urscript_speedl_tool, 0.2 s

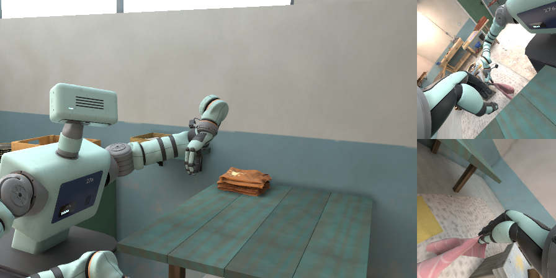R -112 591 813, 16 99 -1, 99 -16 -4, 0, tips 12 35 106, 18 45 106, 3 41 107. L -35 281 1127, 0 100 0, 45 0 89, 19, tips 13 -23 105, 18 -55 105, 3 -55 105. Base. Camera 1324, 0 16 99, 100 -3 0

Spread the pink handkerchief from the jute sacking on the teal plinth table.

speedl(in_tool([0.007, 0.024, -0.173, 0.22, 0.03, 0.01]), a=5) # right
rq_move(255) # right
set_thumb([0.000, 0.000, 0.000]) # right
set_index([0.000, 0.000, 0.000]) # right
set_middle([0.000, 0.000, 0.000]) # right
speedl(in_tool([0.000, 0.000, 0.000, 0.00, 0.00, 0.00]), a=5) # left
rq_move(195) # left
set_thumb([0.000, 0.000, 0.000]) # left
set_index([0.000, 0.000, 0.000]) # left
set_middle([0.000, 0.000, 0.000]) # left
set_base([0.000, 0.000, 0.00])
